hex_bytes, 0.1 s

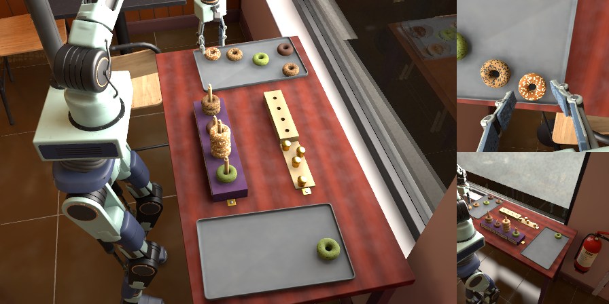R -72 1053 1400, 0 100 -1, -84 -1 -54, 70. Base. Camera 1113, -1 76 64, 100 1 0

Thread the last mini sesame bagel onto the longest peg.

7FB7FD86E8008008007DF800800800
